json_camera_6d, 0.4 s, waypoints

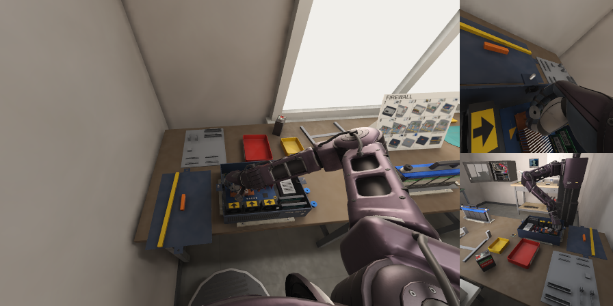R 11 151 670, 0 67 74, -70 -53 48, 18, tips 12 24 104, 20 55 105, 5 55 105, -8 34 53, -17 33 48. Base. Head -12 48. Camera 656, 0 -67 -74
{"arm": {"position": [0.011, 0.151, 0.670], "rotation": [-0.714, 0.518, -0.471, -0.700, -0.529, 0.480], "gripper": 0.018, "thumb": [0.012, 0.024, 0.104], "index": [0.020, 0.055, 0.105], "middle": [0.005, 0.055, 0.105], "ring": [-0.008, 0.034, 0.053], "little": [-0.017, 0.033, 0.048]}, "base": [0.000, 0.000, 0.000], "head": [-0.211, 0.837]}

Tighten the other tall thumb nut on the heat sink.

{"arm": {"position": [0.011, 0.150, 0.669], "rotation": [-0.998, 0.044, -0.036, -0.057, -0.741, 0.669], "gripper": 0.003, "thumb": [0.014, 0.038, 0.100], "index": [0.019, 0.049, 0.103], "middle": [0.005, 0.049, 0.102], "ring": [-0.008, 0.034, 0.050], "little": [-0.017, 0.033, 0.045]}, "base": [0.000, 0.000, 0.000], "head": [-0.210, 0.837]}
